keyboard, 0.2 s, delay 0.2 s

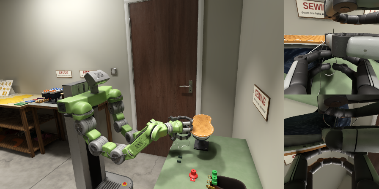R 265 421 960, 89 0 45, -45 0 89, 0, tips 18 -7 130, 18 5 131, -18 6 130, -18 -6 130. L 266 495 956, 86 0 -50, -50 -1 -86, 3, tips 18 10 130, 18 -9 130, -18 -9 130, -18 10 130. Base. Camera 1444, -1 24 97, 100 5 0

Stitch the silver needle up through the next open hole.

L> z10 ring 0 1 0
